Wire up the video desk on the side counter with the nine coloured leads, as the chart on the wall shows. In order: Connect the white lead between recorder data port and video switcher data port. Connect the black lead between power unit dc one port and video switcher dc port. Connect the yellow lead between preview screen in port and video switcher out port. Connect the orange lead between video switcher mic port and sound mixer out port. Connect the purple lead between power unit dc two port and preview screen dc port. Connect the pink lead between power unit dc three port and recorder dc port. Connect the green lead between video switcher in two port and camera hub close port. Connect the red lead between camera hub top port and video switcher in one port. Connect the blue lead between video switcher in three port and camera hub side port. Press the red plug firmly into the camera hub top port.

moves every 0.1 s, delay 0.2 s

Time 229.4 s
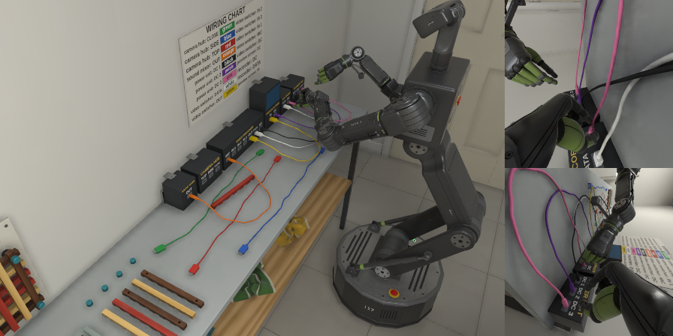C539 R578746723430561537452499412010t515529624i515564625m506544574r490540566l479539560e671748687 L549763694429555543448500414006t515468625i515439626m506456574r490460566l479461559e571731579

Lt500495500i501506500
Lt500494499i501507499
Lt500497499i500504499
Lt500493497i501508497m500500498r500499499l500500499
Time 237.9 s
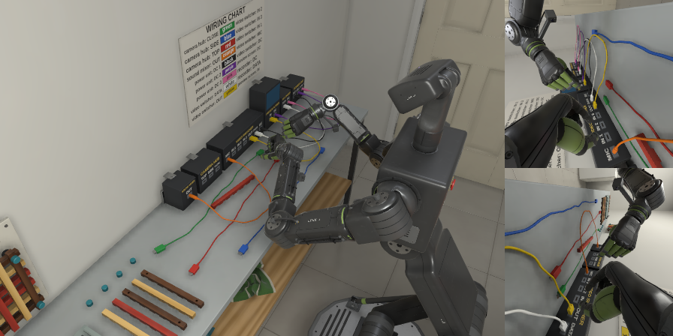C539 R528745605430561537452499412010t515529624i515564625m506544574r490540566l479539560e622748569 L508746570428555542450500414009t515470624i515435625m506457574r490460566l479461560e518730457

hold
hold
hold
hold
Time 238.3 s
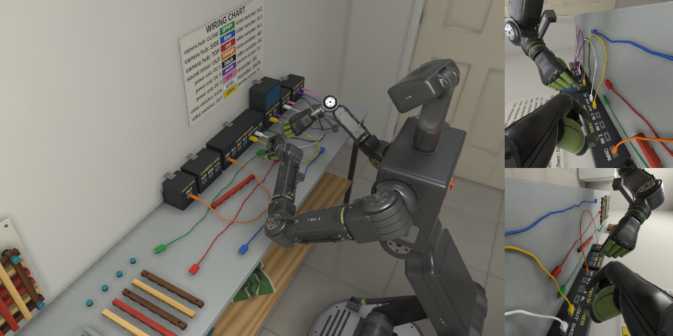C539 R528746606430561537452498412010t515529624i515564625m506544574r490540566l479539560e622748569 L508746571428555542450499414009t515470624i515435625m506457574r490460566l479461560e518730457

hold
hold
hold
hold
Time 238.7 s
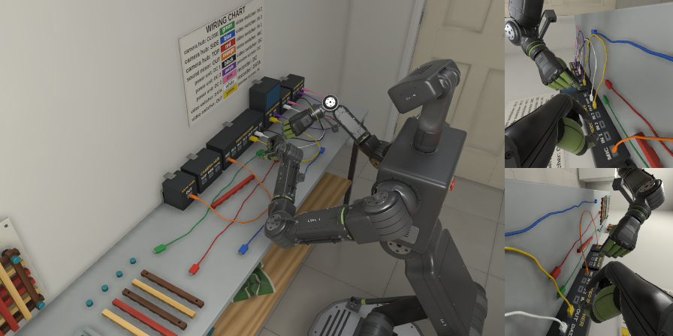C539 R528746605430561537452499412010t515529624i515564625m506544574r490540566l479539560e622748569 L508746570428555542450499414009t515470624i515435625m506457574r490460566l479461560e518730457

R499499498500503500500t500496500i500504500 L496499493500498499500t500504500i499497500
R497499498499506500500 L490499487501494499500
R494500497498510499500 L482500479501490498500
R492500497498513499500 L477501472501487497500i500498500
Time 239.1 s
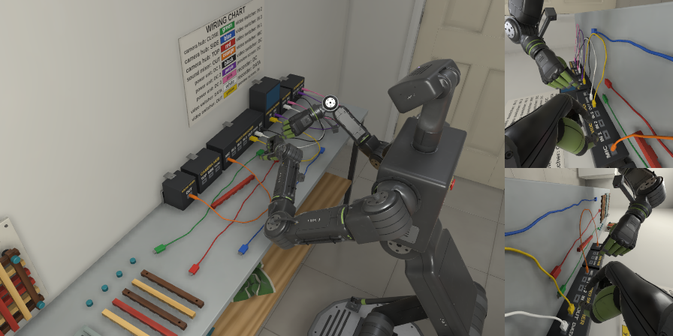C539 R528746606432561539449498414012t515528624i516566625m506544575r490540566l479539560e622748569 L506746569427556540452500412012t515472624i515434625m506457574r490460566l479461560e518730457

R490500498498516499500 L473500468501484496500
R490500498497517499500 L471501466501483496500
R490500498497517499500 L470501466501483496500
R490500498498517499500 L470501467501483496500
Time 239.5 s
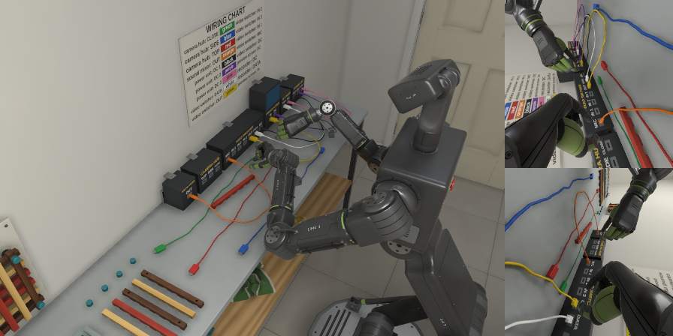C539 R524747606444565552430496429016t515525624i516568625m506544575r490540566l479539560e619751564 L494747554423559523474504403015t515474624i515432625m506457574r490460566l479461560e518734448

R490500499498518499500e482505483 L470500467501483497500
R489500499498518499500 L471501466501483497500
R489499498498517499500 L470500466501483496500
R490500498497517499500e484499490 L470500466501483496500
